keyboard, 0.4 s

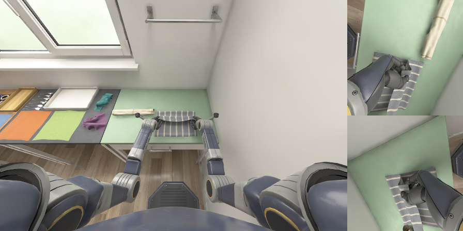R 156 724 497, -39 32 86, 42 90 -15, 0, tips 16 43 122, 22 57 125, 4 58 125, -12 52 122, -27 55 109. L -118 723 498, 39 33 86, 42 -89 15, 0, tips 16 -45 122, 21 -57 125, 5 -56 124, -13 -52 122, -27 -55 109. Base. Head 0 54. Camera 1631, 0 81 58, 100 0 0

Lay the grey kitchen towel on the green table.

R> a1 f20 s24 k3 middle 0 -1 0 L> f20 s24 k3
